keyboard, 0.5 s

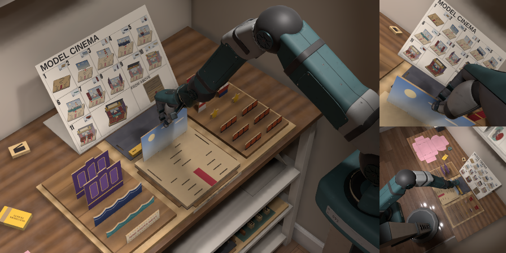R -76 1240 1191, -11 99 -3, -63 -5 77, 0, tips 16 37 124, 17 50 125, 7 45 62. Base. Camera 1380, 0 73 69, 100 0 0

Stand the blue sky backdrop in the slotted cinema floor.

> d2 f6
